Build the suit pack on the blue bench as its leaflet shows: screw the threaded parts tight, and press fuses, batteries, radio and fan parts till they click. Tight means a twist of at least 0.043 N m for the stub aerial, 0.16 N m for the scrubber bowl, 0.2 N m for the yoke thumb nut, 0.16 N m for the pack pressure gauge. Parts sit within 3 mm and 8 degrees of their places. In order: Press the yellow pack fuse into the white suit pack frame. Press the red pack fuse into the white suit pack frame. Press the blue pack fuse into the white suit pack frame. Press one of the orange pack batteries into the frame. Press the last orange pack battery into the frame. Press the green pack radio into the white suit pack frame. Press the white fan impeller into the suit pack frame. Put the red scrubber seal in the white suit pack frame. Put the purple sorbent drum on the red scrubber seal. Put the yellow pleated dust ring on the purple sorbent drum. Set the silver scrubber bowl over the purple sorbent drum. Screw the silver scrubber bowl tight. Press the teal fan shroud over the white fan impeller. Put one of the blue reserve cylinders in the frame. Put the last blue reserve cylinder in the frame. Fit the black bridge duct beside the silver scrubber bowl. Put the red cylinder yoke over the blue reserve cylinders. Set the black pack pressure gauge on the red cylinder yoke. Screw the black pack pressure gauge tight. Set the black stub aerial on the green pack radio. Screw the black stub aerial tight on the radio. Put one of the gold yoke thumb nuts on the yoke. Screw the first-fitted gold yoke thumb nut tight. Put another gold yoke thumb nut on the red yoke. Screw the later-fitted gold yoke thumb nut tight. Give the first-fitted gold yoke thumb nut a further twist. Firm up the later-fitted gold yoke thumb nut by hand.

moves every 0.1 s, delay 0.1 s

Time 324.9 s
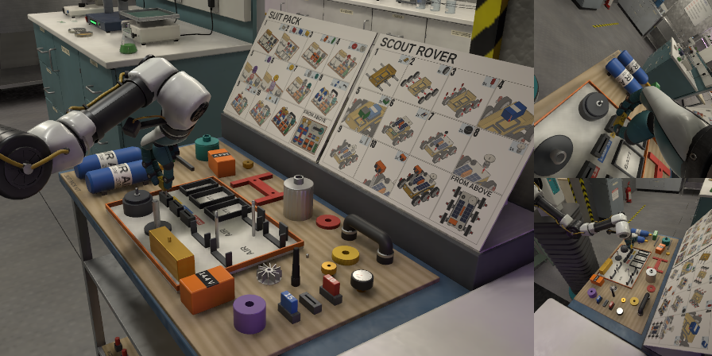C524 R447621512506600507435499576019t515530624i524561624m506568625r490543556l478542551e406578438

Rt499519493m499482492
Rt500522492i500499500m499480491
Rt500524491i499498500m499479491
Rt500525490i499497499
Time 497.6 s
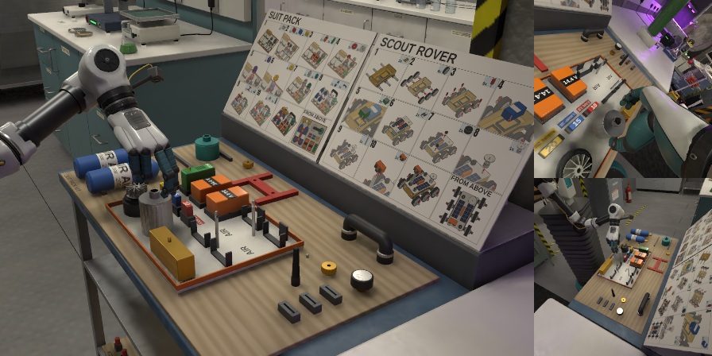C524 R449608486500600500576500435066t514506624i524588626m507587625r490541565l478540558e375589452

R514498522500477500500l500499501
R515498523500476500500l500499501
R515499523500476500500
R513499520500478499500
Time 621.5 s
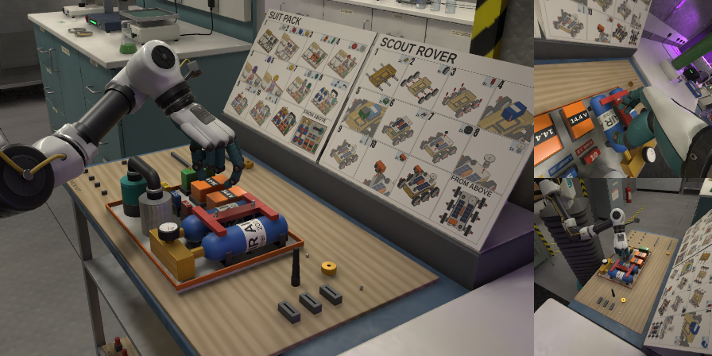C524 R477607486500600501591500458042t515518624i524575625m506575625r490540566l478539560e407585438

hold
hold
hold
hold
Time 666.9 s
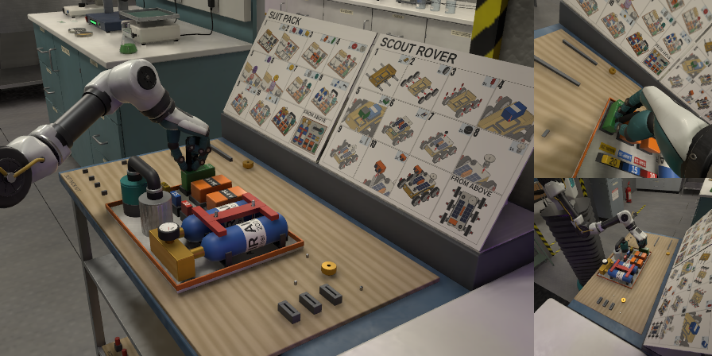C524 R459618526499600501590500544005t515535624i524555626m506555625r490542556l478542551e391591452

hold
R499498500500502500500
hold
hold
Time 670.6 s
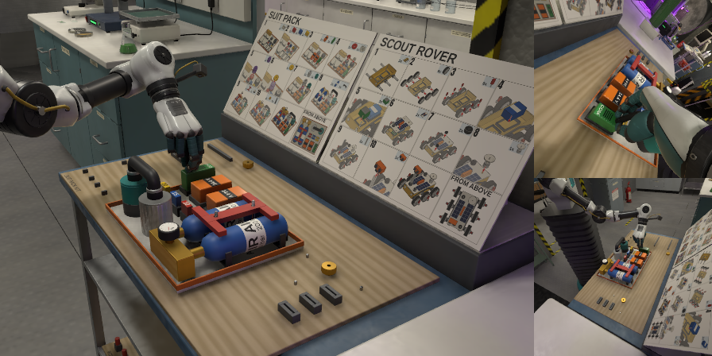C524 R459617526500600500559500419010t514533624i524557626m506559626r490543556l478542551e392574484

R499499500500458500500t501497500i499510499m500506499r500499503l500499503
R498499498500448500500i500505500m500503500r500498507l501498506
R498498498501446499500r500500504l500500503
R499498499501446499500i500498500m500499500r500500504l500500503
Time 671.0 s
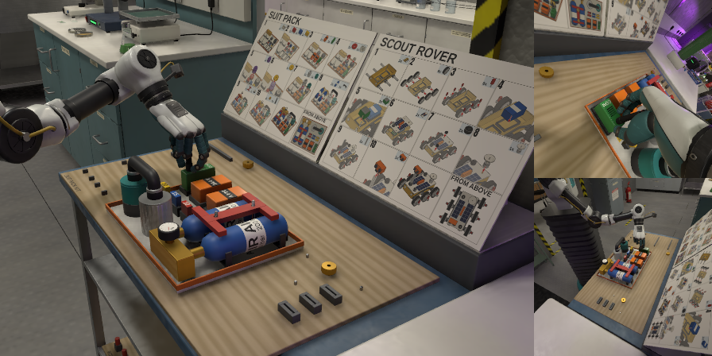C524 R459618527499600500591501459023t514528624i524567625m506566625r490541560l478540555e387583474

R500498500500446500500r500500502l500500502
R500498500500446500500r500500502
R499498500501446500500
R498499500501446500500r500499501l501500501
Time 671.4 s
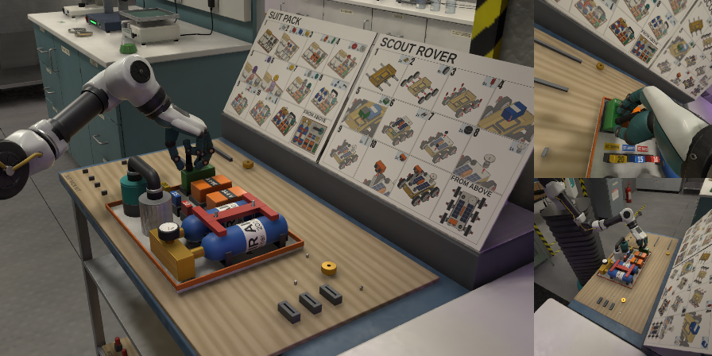C524 R459617526500600499593501536021t515529624i524565625m506565625r490541564l478540558e389590456

R499498500501446500500r500499501
R499498500500446501500
R499498500500447501500r500500501l500499501
R499498500501448501500
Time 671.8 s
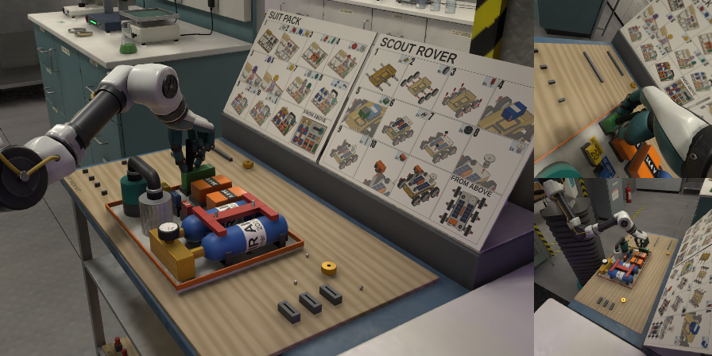C524 R459618526501600499530501595021t515529624i524565625m506565625r490540566l479540559e407585441

R500498500501448502500
R500497500500449502500
R499497500500450501500
R498497501501465501500
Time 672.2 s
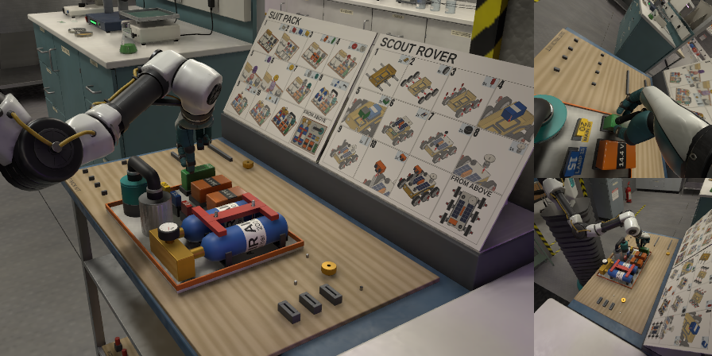C524 R459618526501600499457501590021t515529624i524565625m506565625r490540566l478539560e418575451

R498497501501485501500
hold
hold
hold
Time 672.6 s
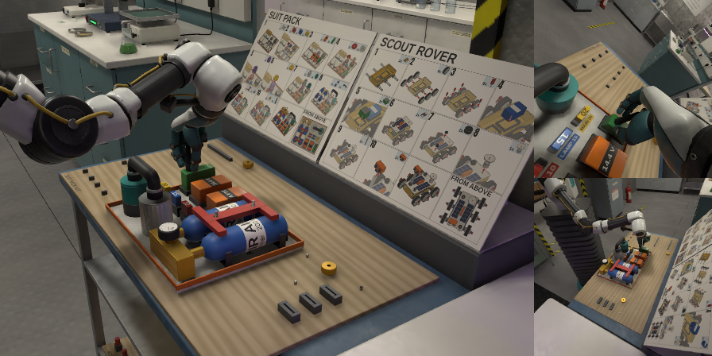C524 R459617527500600501438500578021t515529624i524565625m506565625r490540566l478539560e419573455

R499498499
Rt500504500i500496500m500495500
R499498500499501500500
Rt500504500i500496500m500495500
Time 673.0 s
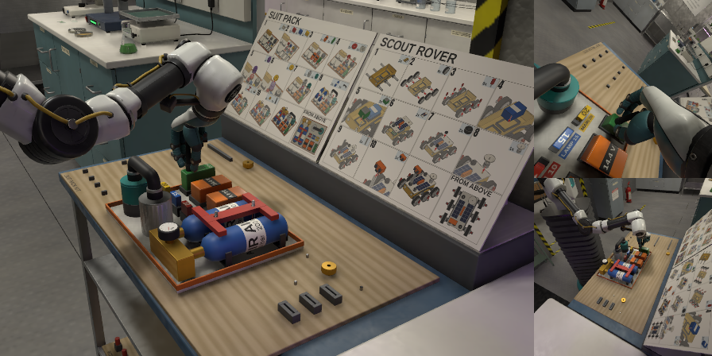C524 R459617526500600500438500578017t515531624i524563625m506562625r490540566l478539560e419573455

R498498499500502500500t500504500i500496500m500495500
Rt500504500i500496500m500495500
R499498499500502500500t500499500i500496500m500495500
R499499500500507500500i500496500m500499500
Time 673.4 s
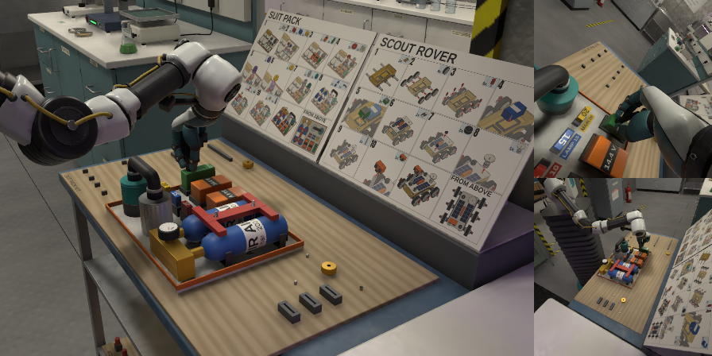C524 R459617526500600500440500580009t514533625i524558625m507557626r490540566l478539560e419573454

R499499500500518500500t501503499i499500500m500498499
R499498499500528499500t501510498i499498499m499496498r500500499l501500499
R498498499500532499500t502515496i499495498m499493497r500500497l501500497
R498498499501528500500t502516495i499493497m499492496
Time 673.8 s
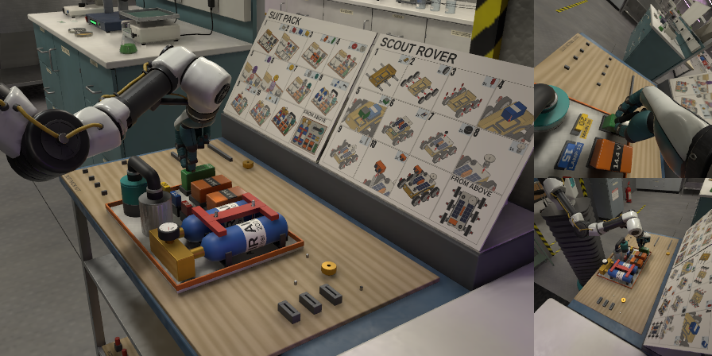C524 R459617526500600499466501594007t514534624i524557625m506556626r490540566l479539559e417576448

R498498500501515500500t503514495i498492497r500500497l501500497
R498498501t504514495m500492496r500500497l501501497
Rt505514496
R498498501500500500500m500493497r500500497l500500498
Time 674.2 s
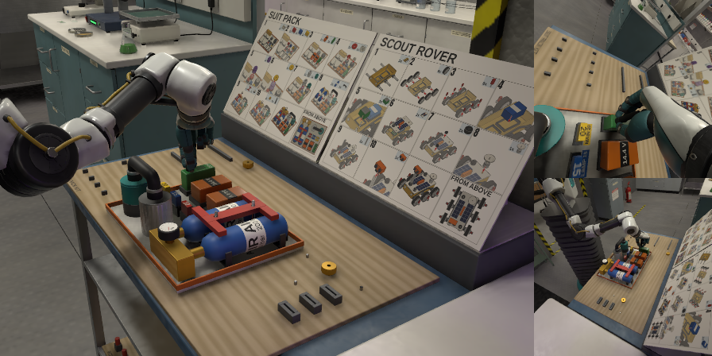C524 R459618526500600500485500599005t512535624i523556625m506555625r490540562l479539555e414580443

Rr500500497l500500498
Rt503509497i499496498m500496498r500500499l500500499
R498498500500499500500t500502500i500499500m500499500r500500501l500500501
Rt500498500i500502500m500502500
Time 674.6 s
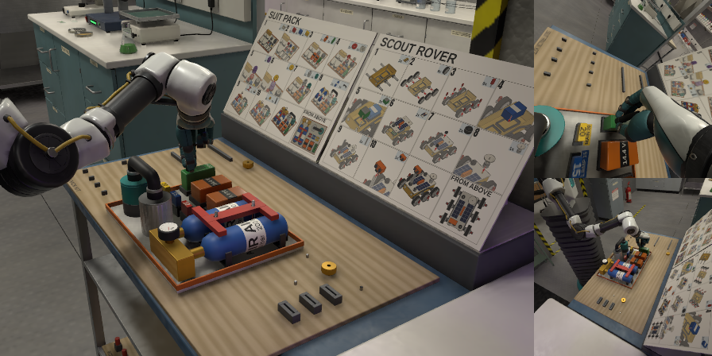C524 R459617526500600500485500599006t512535624i523556625m506555625r490540559l479540553e414580443

R499498500500498500500t500497500i500504500m500504500
R499498500500491500500t501494499i500507500m500509499r500500502l501500501
R499499499500475500500t502494500m500510500l500500502
R499499499500461500500t503497500m500506500r500500502l500500504
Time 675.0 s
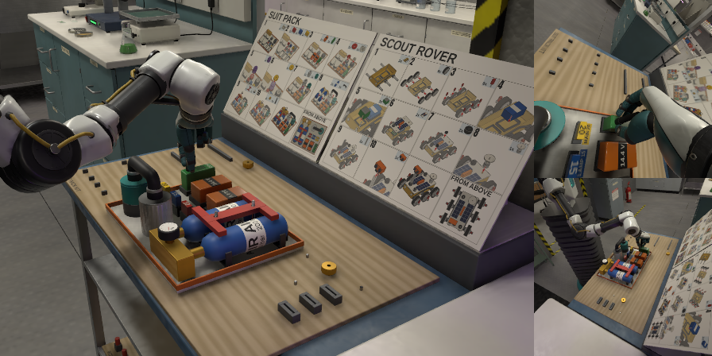C524 R459617526500600500475500597017t512530624i523562625m506561625r490540562l479539555e415579444

R500498500500455500500t502500500i500502500r500500502
R499498501500456500500r500500502
R498498500500459500500m500499500r500500502l500500501
R498497500500463500500r500500502
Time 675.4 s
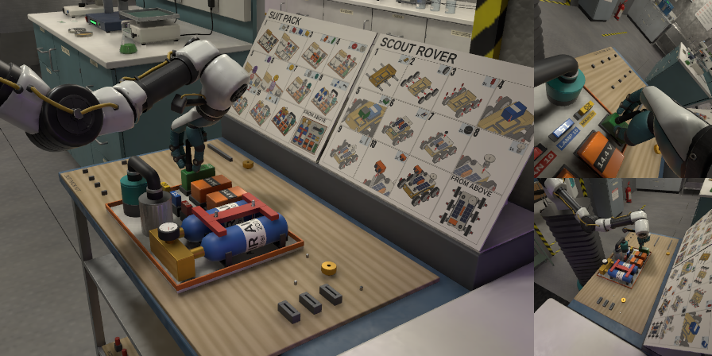C524 R459618527500600500418499557022t515528624i523565625m506565625r490540564l478539559e420566465

R498497499500476499500
R498497499499489499500
R498498498
hold
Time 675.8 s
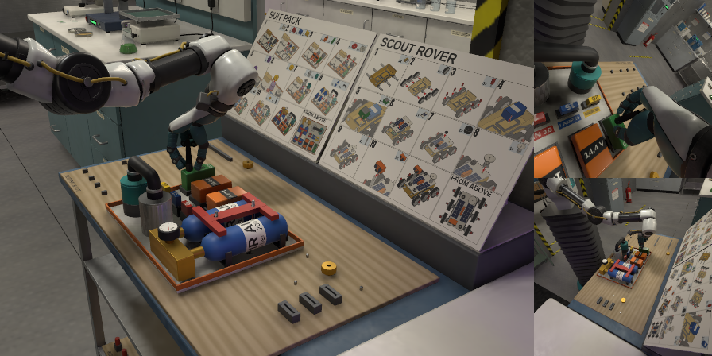C524 R459618527500600500407500537021t515528624i523565625m506565625r490540566l478539559e421560473

R498498499500501500500t500503500i500498500m500497500
Rt500504500i500497500m500496500
R499498499500501500500i500497500m500495500
R499498499500502500500t500503500i500496500m500495500
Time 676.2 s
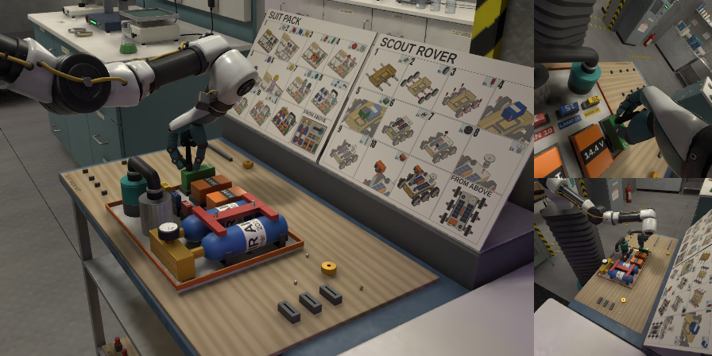C524 R459618527500600500407500538015t515532624i523562625m506561625r490540566l478539559e421560474

Rt500503500m500495500
R498498499500502499500t500503500i500496500m500495500
R498498499500503499500t500499500i500496500m500495500
R498499499500514500500i500496500m500500499
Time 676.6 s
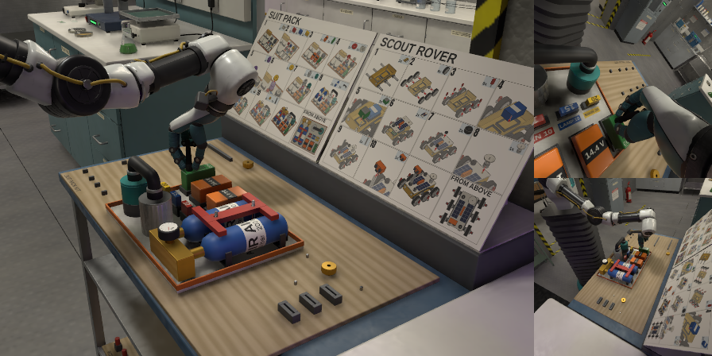C524 R459617527500600500408500540009t515533624i524559625m506556626r490540566l478539559e421561473

R499498499500528500500t501507498i500499499m500497498
R499498498500538500500t502516496i499495498m500494497r500501498l501500498
R499498499501544500500t503523492i498491496m499490495r500500497
R498498499501549500500m499489494l501500497
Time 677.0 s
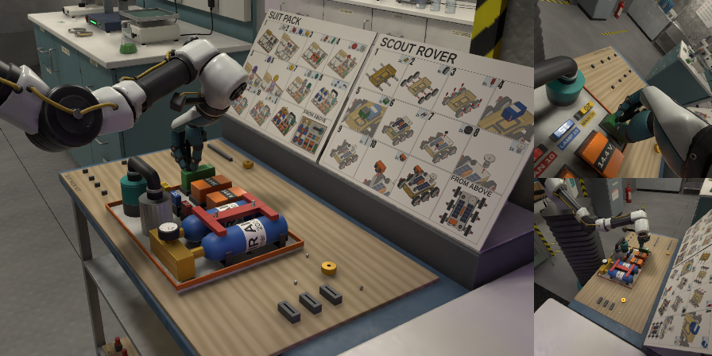C524 R459618526500600499434501575006t514536624i524557625m507556625r490540565l479539558e420570460

R498498500501552500500i498490496m499487494r500500497
R498498501501547500500r500500497l500500498
R498498501501528499500t507519493r500500497l500500498
R498498501500511499500m498486493r500500497l500501498
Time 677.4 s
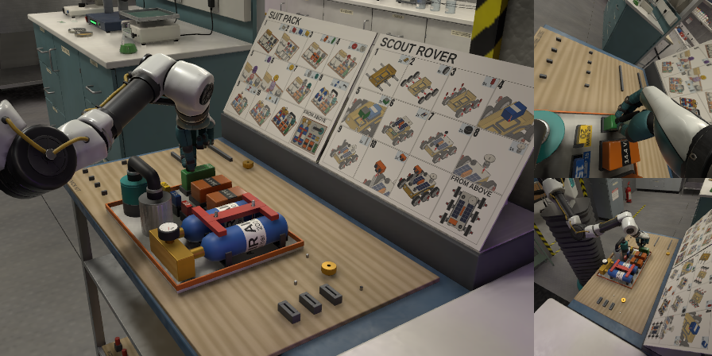C524 R459617526499600500496500600004t510537623i524555624m507556626r491540561l479539555e413580442

Rt510520493l500501498
R498498500500500500500r500501498l500501498
R498497500t511520492m501492495r499501498l500501498
hold
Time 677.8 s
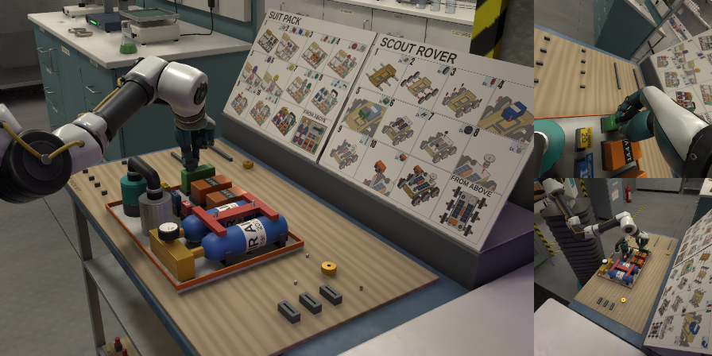C524 R459618526500600500500500600002t510537623i524556624m504552624r491540558l479541553e412582441

Rt508514495i498493498m500494497
Rt501504499i499497499m499497499r501500501l500500501
Rt499499500i500501500m498501500l500499501
Rt499497500i500503500m499503500
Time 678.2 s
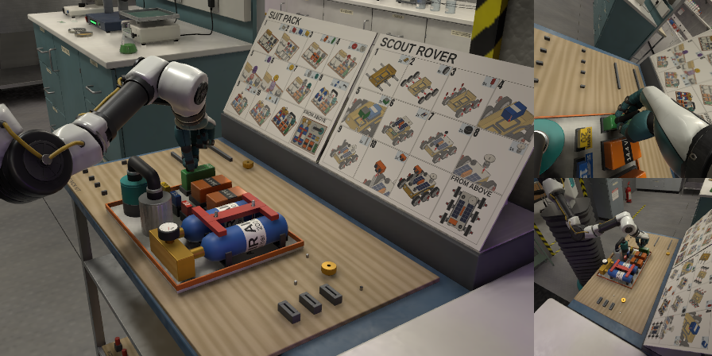C524 R459617526500600500500500600004t510536624i524557625m505553625r491541558l478541553e412582441

Rt501495500i500505500m499506500
Rt504490500i500509500m500514500r499499502l501499503
Rt506490501m501512501l501499504
Rt504495501m502507501r499501504l500499503
